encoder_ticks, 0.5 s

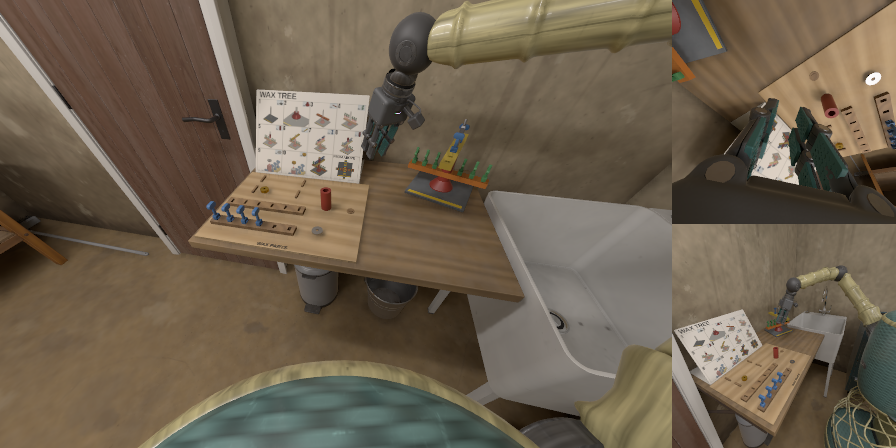R joints 145 41 51 112 -63 -63 34, 702 -141 215, 31 13 -94, -40 92 0, 26. Torso joints 464. Base. Camera 132 -5 477, 72 -4 -69, -6 -100 0
3700,2509,2629,3324,1326,1334,2431,26,464,0,0,2048

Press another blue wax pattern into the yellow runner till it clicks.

3701,2354,2639,3352,1319,1404,2698,26,464,0,0,2048
